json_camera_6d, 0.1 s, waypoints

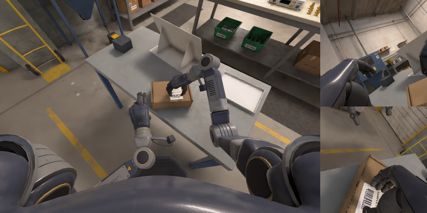R 92 -70 673, 0 49 87, -100 -4 2, 44, tips 15 17 125, 21 76 125, 4 77 125, -12 77 122, -27 79 109. L -70 -10 551, -7 -40 91, 17 90 41, 78, tips 15 0 124, 23 -94 126, 6 -93 126, -10 -40 66, -22 -39 59. Base. Head 0 60. Camera 1454, 0 -49 -87
{"right": {"position": [0.092, -0.070, 0.673], "rotation": [-0.041, 0.869, -0.493, -0.999, -0.036, 0.019], "gripper": 0.044, "thumb": [0.015, 0.017, 0.125], "index": [0.021, 0.076, 0.125], "middle": [0.004, 0.077, 0.125], "ring": [-0.012, 0.077, 0.122], "little": [-0.027, 0.079, 0.109]}, "left": {"position": [-0.070, -0.010, 0.551], "rotation": [0.983, -0.181, -0.010, 0.169, 0.897, 0.409], "gripper": 0.078, "thumb": [0.015, 0.000, 0.124], "index": [0.023, -0.094, 0.126], "middle": [0.006, -0.093, 0.126], "ring": [-0.010, -0.040, 0.066], "little": [-0.022, -0.039, 0.059]}, "base": [0.000, 0.000, 0.000], "head": [0.001, 1.052]}

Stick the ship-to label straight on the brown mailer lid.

{"right": {"position": [0.092, -0.065, 0.683], "rotation": [-0.039, 0.866, -0.498, -0.999, -0.036, 0.016], "gripper": 0.045, "thumb": [0.015, 0.017, 0.125], "index": [0.021, 0.076, 0.125], "middle": [0.004, 0.076, 0.125], "ring": [-0.012, 0.077, 0.122], "little": [-0.028, 0.079, 0.110]}, "left": {"position": [-0.094, -0.009, 0.546], "rotation": [0.982, -0.186, -0.013, 0.174, 0.892, 0.417], "gripper": 0.078, "thumb": [0.015, -0.001, 0.125], "index": [0.023, -0.094, 0.126], "middle": [0.006, -0.094, 0.126], "ring": [-0.010, -0.041, 0.065], "little": [-0.021, -0.039, 0.059]}, "base": [0.000, 0.000, 0.000], "head": [-0.002, 1.050]}
